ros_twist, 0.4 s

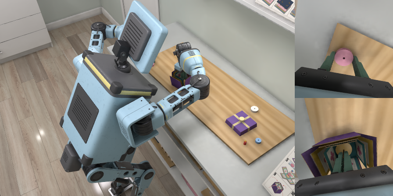R 533 42 74, 0 1 -100, 98 19 0, 4. L 477 332 31, 2 0 -100, 98 18 2, 51. Base. Camera -309 -1058 1267, 33 63 -70, 84 -54 -8

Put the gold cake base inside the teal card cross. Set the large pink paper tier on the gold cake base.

right_twist: {linear: {x: -0.016, y: 0.000, z: -0.001}, angular: {x: 0.00, y: 0.00, z: 0.00}}
right_gripper: {position: 0.005}
left_twist: {linear: {x: 0.000, y: 0.000, z: 0.000}, angular: {x: 0.00, y: 0.00, z: 0.00}}
left_gripper: {position: 0.049}
cmd_vel: {linear: {x: 0.000, y: 0.000}, angular: {z: 0.000}}
